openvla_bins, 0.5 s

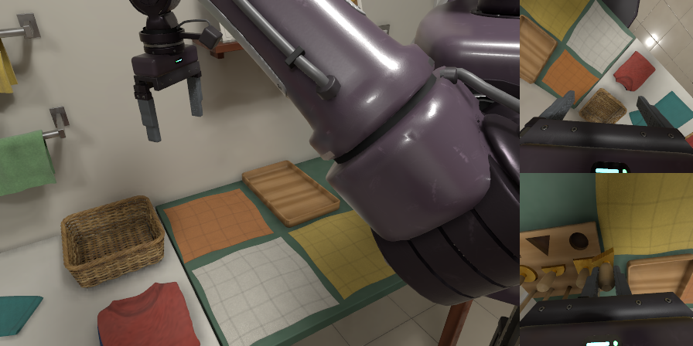R 304 21 1007, -5 75 66, -90 25 -35, 24. L -146 -91 645, 4 86 51, -45 47 -76, 110. Base. Camera 648, -4 -86 -51

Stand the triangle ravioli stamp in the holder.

199 122 135 130 171 153 0 128 128 128 128 128 128 255 128 128 128
